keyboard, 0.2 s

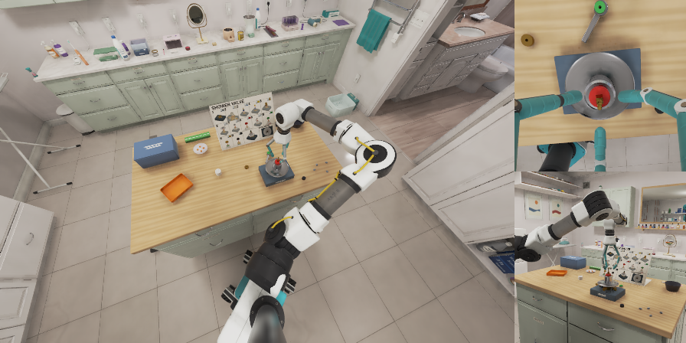R 118 770 570, 0 100 1, 96 0 -26, 52, tips 0 -33 200, 28 16 199, -28 16 199. Base. Head -59 58. Camera 1837, 0 85 52, 100 0 0

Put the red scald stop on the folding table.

> d1 f9 w1
